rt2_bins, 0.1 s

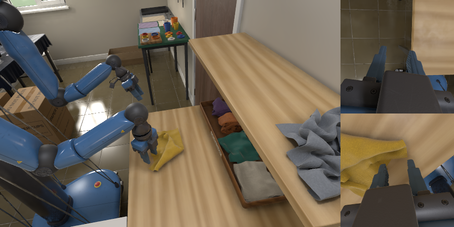R 525 -130 68, 5 0 -100, -63 -77 -3, 38. L 493 277 90, 41 -6 -91, -16 -99 0, 40. Base. Camera 590 -596 668, 5 76 -65, 99 -13 -8

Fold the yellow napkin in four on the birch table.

0 132 136 127 127 128 134 152 128 128 128 128 128 128 146 128 128 128
